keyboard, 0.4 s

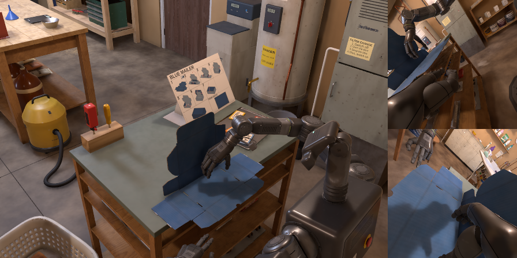R 115 961 1127, -5 100 8, -84 0 -53, 85, tips 15 -3 124, 21 97 125, 4 97 125, -12 97 122, -28 96 107. L 32 1091 764, 14 95 27, -43 31 -85, 45, tips 53 -88 72, 27 -143 98, 4 -153 102, -9 -33 67, -23 -33 62. Base. Camera 1874, 1 55 83, 100 -2 0

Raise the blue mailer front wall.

R> f35 L> d53 w69
